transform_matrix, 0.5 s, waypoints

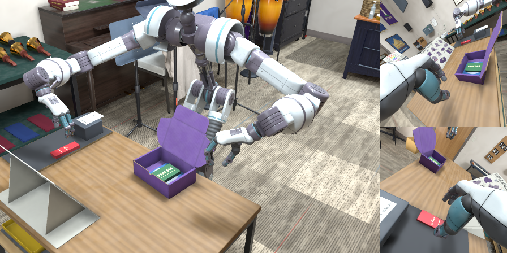R 754 -255 936, 0 0 -100, 16 99 0, 88, tips 21 4 153, 30 112 155, 6 112 154. L 657 500 1019, 14 -22 -97, -54 80 -26, 30, tips 21 -33 153, 30 -83 154, 6 -83 155. Base. Camera 1652 1006 1841, -72 -46 -52, -55 83 2
right matrix: -0.988 0.157 0.000 0.754 0.157 0.988 0.003 -0.255 0.001 0.003 -1.000 0.936; gripper: 0.088; thumb: 0.021 0.004 0.153; index: 0.030 0.112 0.155; middle: 0.006 0.112 0.154
left matrix: -0.833 -0.535 0.138 0.657 -0.553 0.805 -0.216 0.500 0.005 -0.256 -0.967 1.019; gripper: 0.030; thumb: 0.021 -0.033 0.153; index: 0.030 -0.083 0.154; middle: 0.006 -0.083 0.155
base: 0.000 0.000 0.000

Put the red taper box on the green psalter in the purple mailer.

right matrix: -0.988 0.157 -0.001 0.756 0.157 0.988 0.003 -0.254 0.001 0.003 -1.000 0.893; gripper: 0.070; thumb: 0.021 0.013 0.153; index: 0.030 0.102 0.155; middle: 0.006 0.102 0.154
left matrix: -0.833 -0.536 0.138 0.657 -0.553 0.805 -0.215 0.500 0.004 -0.255 -0.967 1.019; thumb: 0.022 -0.033 0.153; middle: 0.006 -0.084 0.155
